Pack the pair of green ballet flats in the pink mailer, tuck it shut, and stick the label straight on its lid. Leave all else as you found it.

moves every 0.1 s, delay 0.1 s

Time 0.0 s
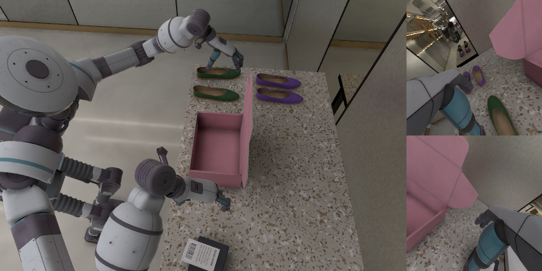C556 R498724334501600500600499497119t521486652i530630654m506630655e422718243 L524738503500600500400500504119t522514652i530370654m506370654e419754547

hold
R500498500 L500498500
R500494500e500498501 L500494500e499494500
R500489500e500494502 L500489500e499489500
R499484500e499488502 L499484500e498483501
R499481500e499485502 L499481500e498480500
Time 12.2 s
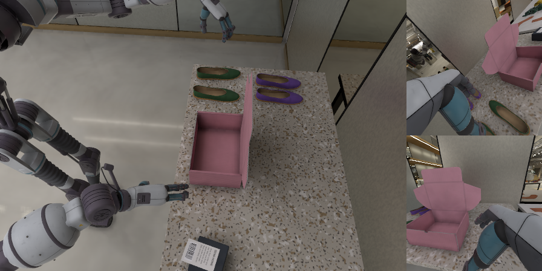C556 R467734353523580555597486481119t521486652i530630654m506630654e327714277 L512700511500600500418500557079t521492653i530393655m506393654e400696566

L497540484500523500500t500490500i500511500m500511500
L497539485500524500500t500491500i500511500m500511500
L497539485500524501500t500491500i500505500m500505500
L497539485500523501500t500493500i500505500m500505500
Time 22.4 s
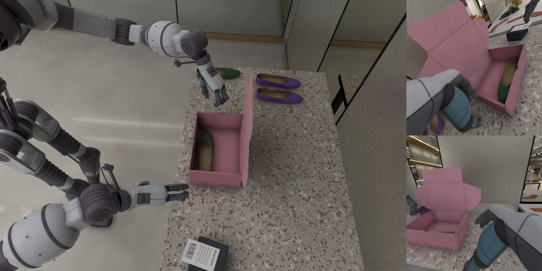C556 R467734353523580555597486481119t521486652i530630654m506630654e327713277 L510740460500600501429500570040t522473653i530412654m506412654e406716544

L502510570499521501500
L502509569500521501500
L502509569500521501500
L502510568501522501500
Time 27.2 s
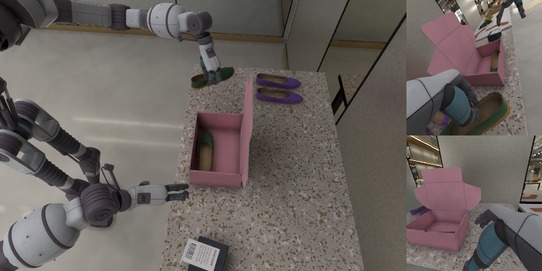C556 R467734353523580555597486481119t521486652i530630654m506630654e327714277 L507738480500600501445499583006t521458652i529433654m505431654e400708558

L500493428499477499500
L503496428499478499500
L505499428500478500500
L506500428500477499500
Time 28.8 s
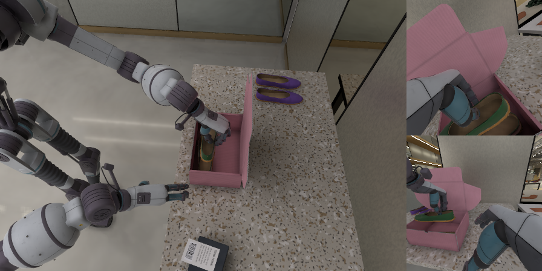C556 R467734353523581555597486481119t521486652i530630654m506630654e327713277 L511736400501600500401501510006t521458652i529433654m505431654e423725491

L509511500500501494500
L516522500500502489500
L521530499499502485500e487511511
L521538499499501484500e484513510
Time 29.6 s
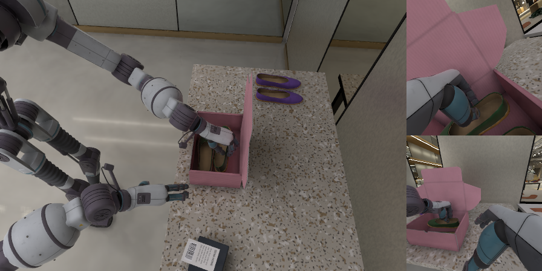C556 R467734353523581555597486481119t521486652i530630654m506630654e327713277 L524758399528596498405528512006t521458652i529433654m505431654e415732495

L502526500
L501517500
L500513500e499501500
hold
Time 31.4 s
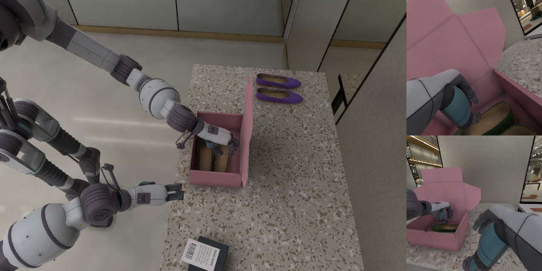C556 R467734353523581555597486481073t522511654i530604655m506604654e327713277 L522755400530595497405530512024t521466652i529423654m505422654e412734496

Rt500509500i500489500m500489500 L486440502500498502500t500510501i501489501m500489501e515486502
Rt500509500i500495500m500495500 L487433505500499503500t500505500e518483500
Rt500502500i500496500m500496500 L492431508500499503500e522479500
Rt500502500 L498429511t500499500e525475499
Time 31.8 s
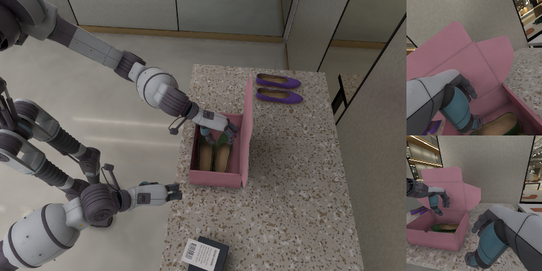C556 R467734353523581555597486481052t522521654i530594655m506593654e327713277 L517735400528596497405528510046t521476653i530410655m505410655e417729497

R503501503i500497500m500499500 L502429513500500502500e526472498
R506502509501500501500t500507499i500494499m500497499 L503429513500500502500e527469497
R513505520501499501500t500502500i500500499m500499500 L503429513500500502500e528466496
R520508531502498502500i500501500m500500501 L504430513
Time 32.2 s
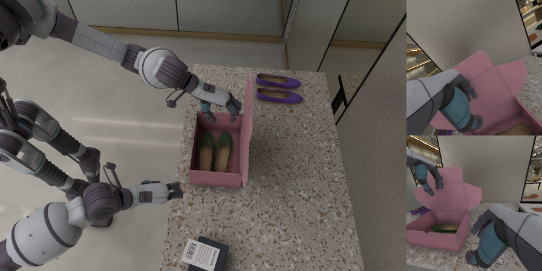C556 R469734355522580555597487481043t522526653i530589654m506590654e328715278 L517703406526597497404526509047t521476653i530409655m505409655e427718496

R526509539503498502500m500501500 L510434511501500502500
R528510543504498502500m500501500 L520439509501500503500
R528511543504498502500 L532452504500500503500
R527511541503499502500 L544469500500500503500e523461487
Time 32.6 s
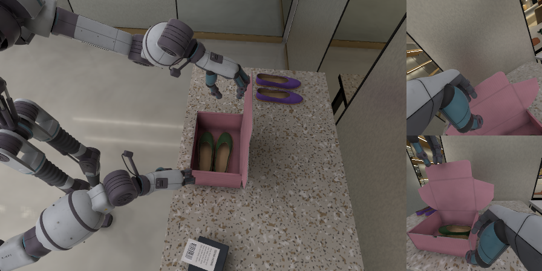C556 R479738371518578560598490483046t522525654i530591655m506591654e342725288 L522677410522597498403523510047t521476653i530409655m505409655e438704493

R523508535502499502500 L546485497e519462497
R517506526502499501500 L538495498e513470503
R510502515 L523499500e506484503
R503502506 L509502500
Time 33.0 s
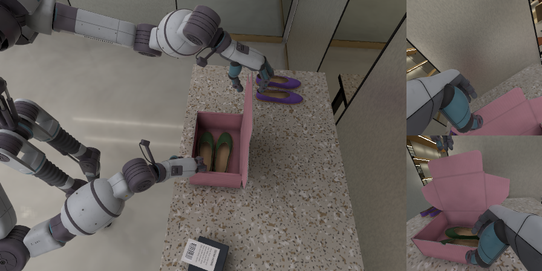C556 R488741383515577563599493485046t522525654i530591655m506592654e354732300 L539671409519598499402519510046t521475653i530409655m505409655e446688490

hold
hold
hold
L501501500
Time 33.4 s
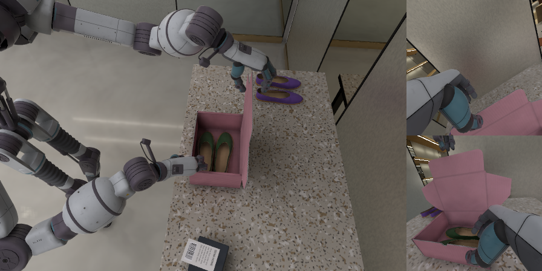C556 R488741384515576563599493485046t522525654i530591655m506592654e355733301 L540671409520598498403520510046t521475653i530409655m505409655e446688490

hold
hold
L501500500
L501500500
hold
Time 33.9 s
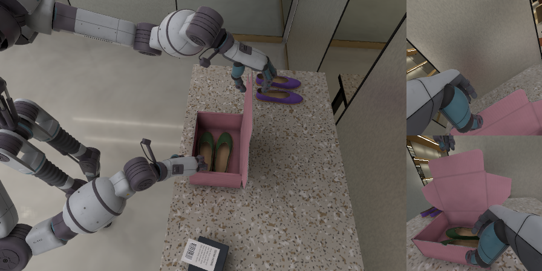C556 R488741384515576563599493485046t522525654i530591655m506592654e355733301 L540672409521598498403521510046t521475653i530409655m505409655e446688490

hold
R500506503t500504500i500496500m500497500 L499505500t500496500i500505500m500504500
R501512506500500501500t500506500i500495500m500495500 L499512500t500494500i500507500m500506500
R501521511t500506500i500495500m500495500 L499522500i500507500
R502525513t500505500i500495500m500495500 L500527501t500495500i500507500m500506500
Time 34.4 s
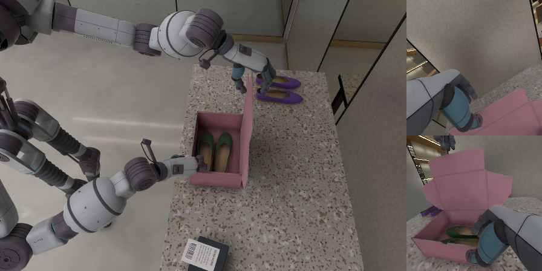C556 R488744385515576563599493485040t522528654i530588655m506589654e355734302 L540674409521598498403521510040t521472653i530413655m505412655e446689490

R501524513t500505500i500495500m500495500 L500525501t500496500i500507500m500506500
R500518509t500505500i500495500m500495500 L500518501t500496500i500507500m500506500
R500508504t500505500i500494500m500495500 L499508500t500495500i500507500m500506500
Rt500505500i500494500m500495500 Lt500495500i500507500m500506500
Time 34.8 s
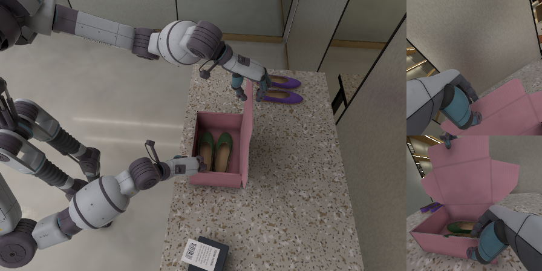C556 R489753390515577563599494485027t522534654i530582655m506583654e355738307 L540683409521598498403521510026t522467653i530422655m505419655e443695492

R500500500t499505500i500494500m500495500 Lt500495500i500507500m500506500
Rt499505500i500494500m500495500 Lt500495500i500507500m500506500
Rt500505500i500494500m500495500 L500501501500499497500t500495499i500508499m500506499
Rt500505500i500494500m500495500 L498501501500500492500t500495500m500506499
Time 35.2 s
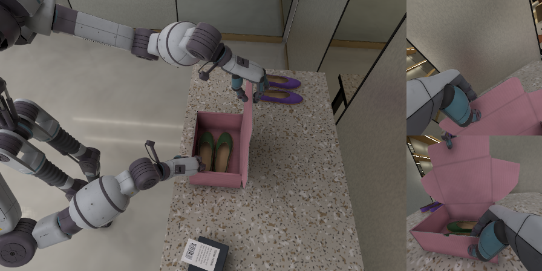C556 R488753390515577563599494485016t521539654i530575655m506577655e354738307 L540684409521598498403521510014t522462653i530429655m505426655e443695492

Rt500506500i500494500m500495500 L495502501499500486500t499495500m500506500
Rt500505500i500494500m500495500 L493502500498500481500m500505500
Rt500506500m500495500 L492504500498500477500t500498499i500502499m501500500e480527523
Rt500501500m500495500 L492505501498500476500t501492497i500507497m501501498e477529525
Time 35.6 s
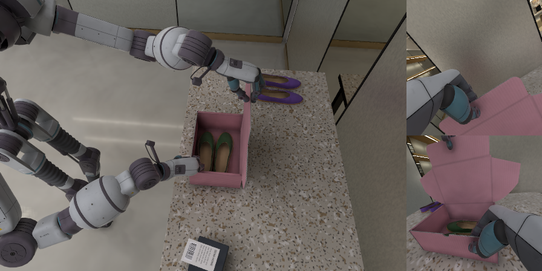C556 R489754390515576563599494485003t521546654i530568655m506571655e354738307 L539684409534594497406534509002t521457654i530435655m505433655e439702497

Rt500505498i500495498m500499499 L491507501498500475500t502485495i499512496m501503498e475531522
Rt501511496i500491496m500498498 L490509500498500475500t502484494i499513495m500504497e472533518
Rt502518493i500487495m500496497 L490512500498501474500t502484495i499514495m500504498e469534516
Rt502519494i499486495 L491515501498501474500e467534513
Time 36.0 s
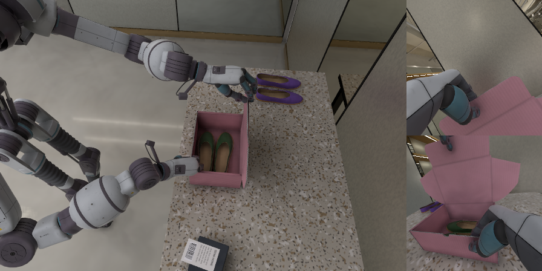C556 R488753390515577563599494485000t521547654i530566655m506568654e354738307 L536685410566575494425566507001t522455653i530434655m506434654e430713505

Rt502518494 L491519501498500474500i499513495e466535508
L492521500498500475500i499514494
L493524500499500475500
L494523500499500477500
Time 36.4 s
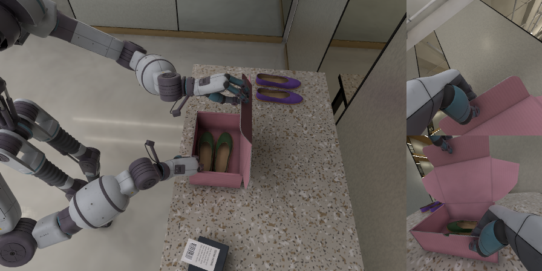C556 R488753390515576563599494484000t521549653i529566655m506568654e354738307 L533688410587548492452587504000t521453652i529435655m506433654e417726509

L495521500499500482500
L497516500499501488500
L500510499500501493500
L501506499
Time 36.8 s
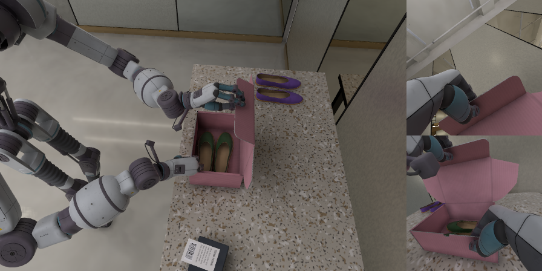C556 R488753390515576563599494484000t521548653i529566655m506568654e354738307 L531693410596525491475597502000t522452652i529435655m506433654e407735508

hold
hold
Rt501509497i500493497m500498499 L503511499500500500500t501494498i500507497m500502499
Rt500499500i500499500m500499500 L503519499500500499500t501500500i500501500m500501500
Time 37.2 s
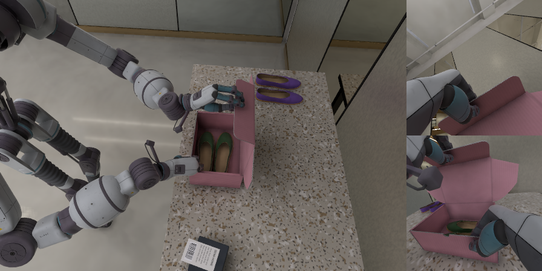C556 R488753390515576563599494484000t521548653i529566655m506568654e354738307 L530694410597522490478598502000t521452652i529435655m506433654e407735508

Ri500501500m500501500 L502528499t500501500i500499500m500499500e495504499
L501531499t500501500e494504500
Rt500500499i500501500m500501500 L502531499500500501500t500501500i500501499m500499499e494504499
Rt500499500i500501500m500502500 L502530499500500502500t500501500i500501499e495505498
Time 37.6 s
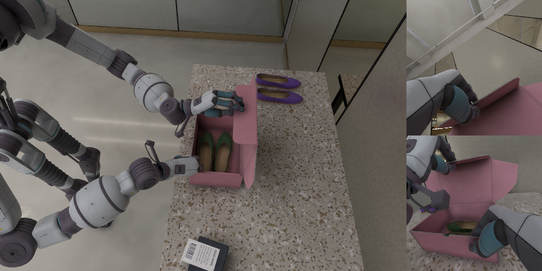C556 R488753390515576563599494484001t521546654i529567656m506568654e354738307 L531701410597521490479598502002t522454652i529431656m506431654e405737508

Rt500495500i500505500m500505500 L502523499500500503500t500504500i500498499m500497499
R501500499t500492500i500513500m500508500 L501516500501500505500t500509500i500488500m500494499
R501495497t501490500i500514500m500511500 L496499500501500507500t500513499i500488498m501492498
R500489495t501490500i500511499m500512500 L491484501500499510500t500515500i501486497m501490498
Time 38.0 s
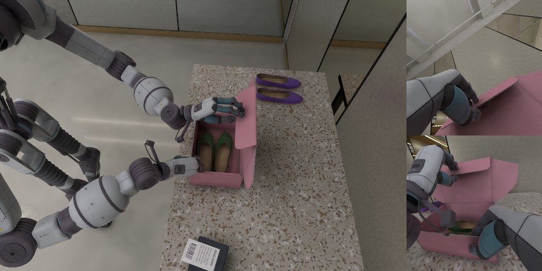C556 R488753390515577563599494485011t521542653i529573656m506574654e354738307 L531710410597523490477597503018t521461653i529423656m505421655e403738508

R499480490t500490500i500508499m500512500 L490471501500499512500t500512500i501486496m501488497e504495504
R500474486t500489500i500508499m500511500 L491467501501500513500i501487497m500488498e512489506
R504470479i500508500m500508500 L490472500501501510500i500496501
R508470474500501501500m500503500 L486482501501500508500t500500501i500503503m499500502
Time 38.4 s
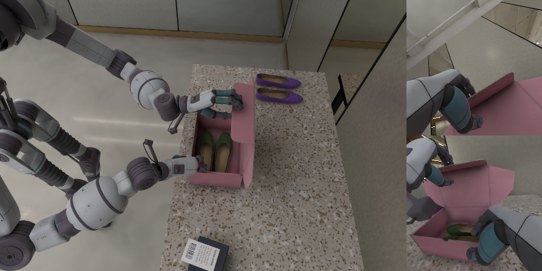C556 R488746386515577563599493484037t521530653i529586655m506588654e355735304 L527701411592537491463593504050t521476653i530405652m506407652e404737509

R514469466500502502500 L480482506500500508500m500504502
R518469463500502502500 L474475512498501510500t500499500m500505502e504491516
R521469460500502502500 L476476527494502515500e504486527
R521470460499503503500 L482481542491503521500e503480537
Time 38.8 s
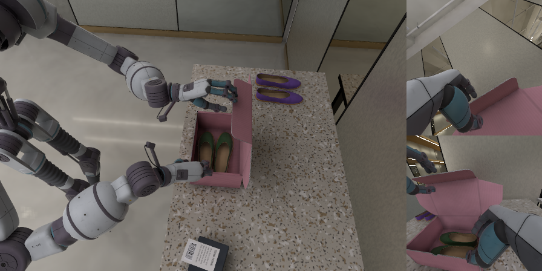C556 R493733374515577562598495482046t521525653i529592655m506592654e359728296 L519693413587548490452587504048t521476654i530408655m506407654e406734513

R521471459499503503500 L490486556487504525500e500475548
R521471461499503502500 L496490564485504527500e498470555
R520473461499502502500 L504497568484504528500e495467556
R522470461499502502500 L512500566484505528500e495465552
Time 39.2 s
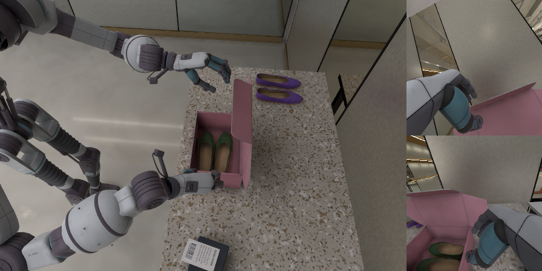C556 R501722357514578561598499479046t521525653i529592655m506592654e366719290 L513688433567571477427568495047t521476653i530408655m506408655e406725531

R525470463499503502500 L523503563484505527500
R529473470500503502500 L532510560485505527500
R536475483500502502500 L541514555486504525500
R543476494499502502500 L546515548486504523500
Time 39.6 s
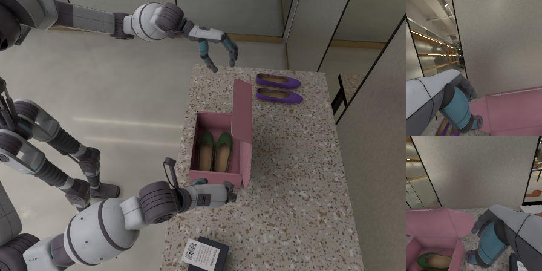C556 R511710343514578561597501476046t521525653i529592655m506592654e374711288 L520690457535583457406534490047t521476653i530408655m506408655e405712549

R546479503 L550517532488503520500
R545481507499502501500 L551516517490502517500
R535485506 L542513501493502512500
R524490504 L530509495496501507500
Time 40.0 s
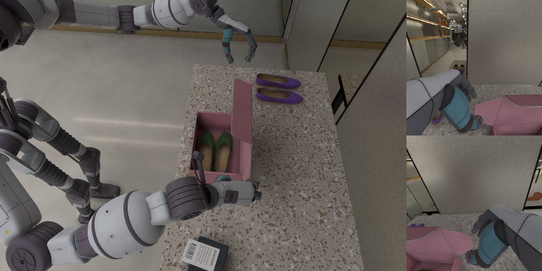C556 R528700342513579560596504474046t521525653i529592655m506592654e392704295 L538696471508581442400503491047t521476653i530408655m506408655e415704546

R511495501 L515505494
hold
R499499500
hold
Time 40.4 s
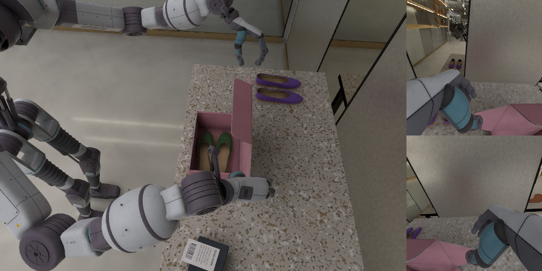C556 R535698343513579560596504473046t521525653i529592655m506592654e398701298 L546698469501579439400496493047t521476653i530408655m506408655e421701540

hold
hold
L501501499
R500501500 L500501499
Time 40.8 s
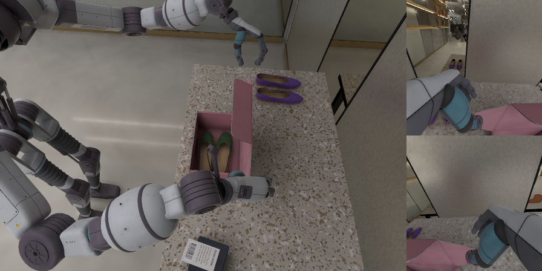C556 R535698343514579560596504473046t521525653i529592655m506592654e398702299 L546698469502579439400497492047t521476653i530408655m506408655e421702540

R500501500
L500501500
hold
hold
hold
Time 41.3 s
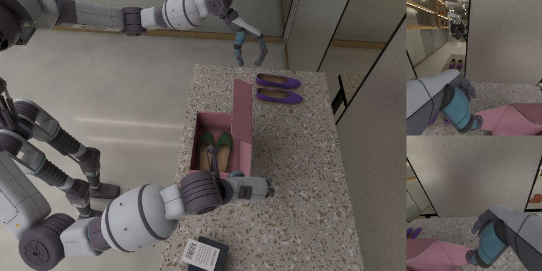C556 R535698343514579560596504473046t521525653i529592655m506592654e398702299 L546699469502579439400497492047t521476653i530408655m506408655e421702540

R501506504t500505500i500497500m500497500 L500506495500500501500t500498500i500503500m500504500
R503513510t500507500i500495500m500496500 L501514490t500496500i500505500m500505500
R505523517i500495500m500496500 L502525482i500505500m500506500
R506528522t500505500i500495500m500496500 L503530478t500496500i500505500m500506500
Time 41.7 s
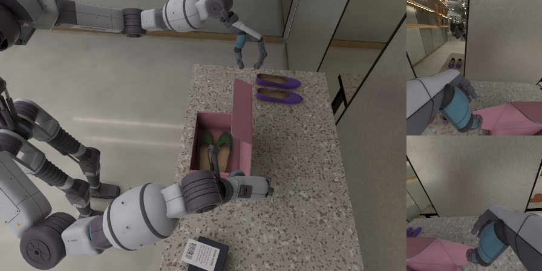C556 R536701345514579560596504473038t521530653i529588655m506588654e398703300 L546702467501579439400496492041t521473653i530412655m506412655e421703539

R505526520t500504500i500495500m500496500 L502527479t500496500i500505500m500506500
R503518514t500504500i500495500m500496500 L501519486i500505500m500506500
R501508507500500500500t500504500i500494500m500496500 L500508492t500496500i500505500m500506500
Rt500504500i500494500m500496500 L499503497t500496500i500505500m500506500
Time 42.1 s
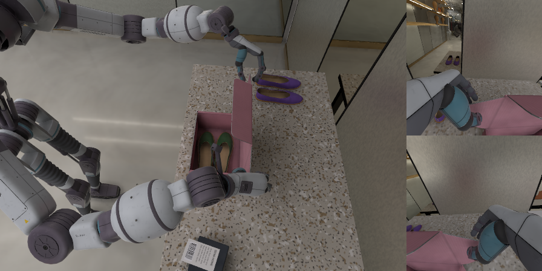C556 R538710353514579560596504473027t522535653i529582655m506584654e399707304 L547712459501579439400496492030t521469653i530418655m506420655e421708534

Rt500504500i500494500m500496500 Lt500496500i500506500m500506500
Rt500505500i500494500m500496500 Lt500496500i500506500m500506500
Rt500505500i500494500m500496500 Lt500496500i500506500m500506500
Rt500505500i500494500m500496500 Lt500495500i500506500m500506500
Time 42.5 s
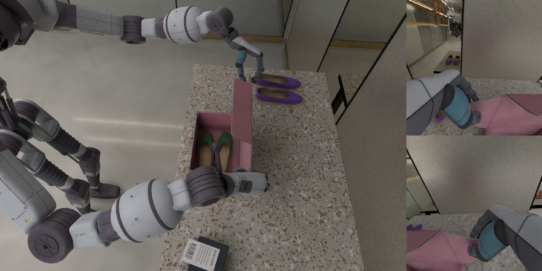C556 R538711353513579560596504473016t522540653i529574655m506579654e399708304 L547712459501579439400496492018t522465653i530425655m506427655e420708534

Rt500505500i500494500m500496501 Lt500495500i500506500m500506500
Rt499505500i500494500m500496501 Lt500495500i500506499m500506499
Rt499505500i500494500m500495500 Lt500495500i500506499
Rt500500499m500494499 Lt500495500i500504500m500500499
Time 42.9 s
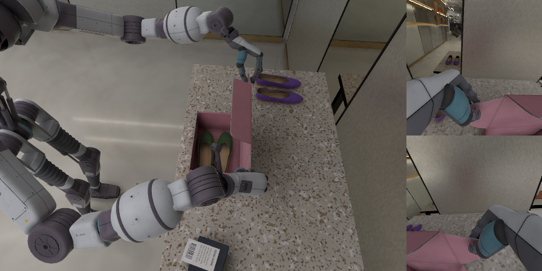C556 R538711353513579560596504473006t522545654i529568655m506574655e399708304 L547712459501579439400496492007t522459653i530432655m506433655e420708534

Rm500494499 Lt500498500
R499500500m500495500 L500499501t500496499i500501499m500503499
Rt500501500i500497499m500501500 Lt500492497i500504497m500506498
Rt500508498i500495498m500500499 Lt501487496i499507497m500508497
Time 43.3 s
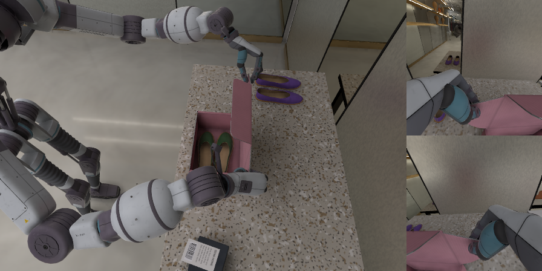C556 R537711353513579560596504473002t521544653i529564655m506568655e399708304 L547712459501579439400496492001t522456653i530436654m506434655e420708534

Rt501513496i500492497m500499498 L499499500i499505498
Rt501516495i500490496m500496498 Li500505498
R500499500 Lt501487496i500505498m501507497
Rt501513496
R499499500500501500500 L499499500500498500500
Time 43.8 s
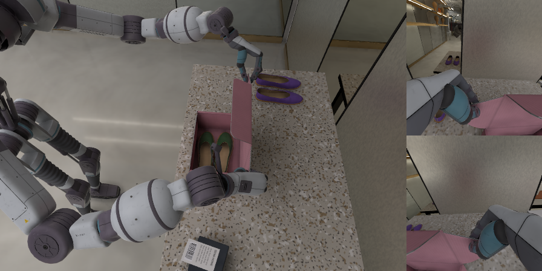C556 R537711353513579560596504473000t521546653i530563655m505568654e399708304 L547712459501579439400496492000t521455653i530437653m506435655e420708534

R497500501500503500500 L497500500500496500500
R493500502500507499500 L493500500500493499500
R489500503499511499500 L489500500500489499500
R486500504499514499500 L486500499500486499500
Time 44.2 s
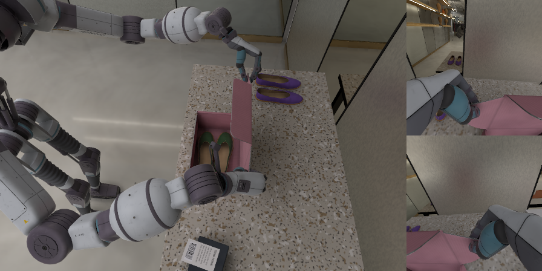C556 R537711353516579559595504469000t521546653i530563655m505568654e397709304 L546712459505579439401497487000t521455653i529437653m506435655e419709535

R485499505499516498500e485511497 L485499498500485499500e487511504
R485500506500516498500 L484500497500484499500e487512502
R485500507500516499500 L484500495500484499500
R486502509500516500500 L484501493500483499500t502487496m500509496
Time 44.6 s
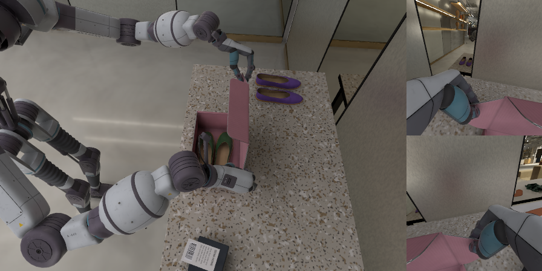C556 R531710354530579553586501449000t520547653i530563655m505569654e391714303 L541712459519579442405499467000t521455653i529438653m506434655e413714537

R486501511499517500500 L485501491500483499500
R486500513499516500500t504513496m501494497 L485500490500483500500
R486500515500516500500 L484500489500484501500
R487501518500516500500 L484500485500484500500
